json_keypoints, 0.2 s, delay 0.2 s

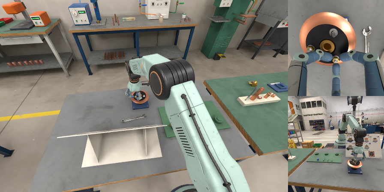R 610 149 946, 0 0 -100, -82 58 0, 20, tips 0 -18 133, 15 9 133, -15 9 133. Base. Camera 49 195 1551, 67 -13 -73, -18 -98 0
{"arm": {"points": [609.5, 149.2, 1065.6, 625.9, 137.5, 945.7, 593.5, 160.3, 945.5], "thumb": [0.0, -18.1, 132.7], "index": [15.2, 9.0, 132.6], "middle": [-15.2, 9.1, 132.9]}, "base": [0.0, 0.0, 0.000]}

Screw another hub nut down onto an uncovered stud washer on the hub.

{"arm": {"points": [609.3, 148.8, 1065.5, 621.8, 140.5, 945.6, 597.5, 157.0, 945.5], "thumb": [0.0, -13.1, 132.7], "index": [11.2, 6.0, 132.6], "middle": [-10.2, 6.1, 132.9]}, "base": [0.1, 0.0, 0.000]}
